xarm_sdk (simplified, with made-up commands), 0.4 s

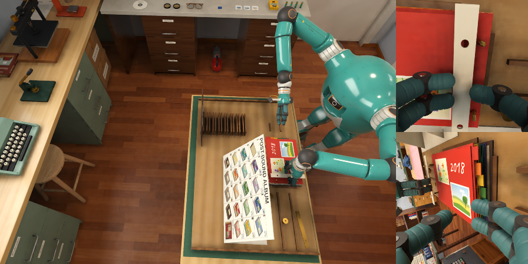R 471 20 910, 32 80 -50, -22 -45 -86, 20, tips 0 -19 145, 12 18 147, -12 18 147. L 568 283 871, -1 0 -100, 36 93 -1, 14, tips 0 16 130, 12 -15 131, -12 -15 131. Base. Camera 1105 492 2002, -16 -45 -88, -95 32 0
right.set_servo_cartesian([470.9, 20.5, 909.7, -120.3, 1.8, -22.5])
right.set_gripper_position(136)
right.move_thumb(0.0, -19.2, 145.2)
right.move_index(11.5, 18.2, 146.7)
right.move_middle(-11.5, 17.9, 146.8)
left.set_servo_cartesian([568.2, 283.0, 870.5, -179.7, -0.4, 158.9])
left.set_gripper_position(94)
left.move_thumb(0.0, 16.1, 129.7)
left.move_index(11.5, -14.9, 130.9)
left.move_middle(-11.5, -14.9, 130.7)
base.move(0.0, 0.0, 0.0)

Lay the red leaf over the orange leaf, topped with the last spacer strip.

right.set_servo_cartesian([470.8, 20.4, 909.7, -120.2, 1.8, -22.5])
right.move_thumb(0.0, -19.3, 145.2)
right.move_index(11.5, 18.2, 146.6)
right.move_middle(-11.5, 18.4, 146.7)
left.set_servo_cartesian([570.2, 283.2, 868.2, -179.7, 0.1, 158.9])
left.set_gripper_position(0)
left.move_thumb(0.0, 12.7, 127.9)
left.move_index(11.5, -13.0, 130.3)
left.move_middle(-11.5, -12.6, 129.7)
base.move(-0.1, -0.2, 0.0)
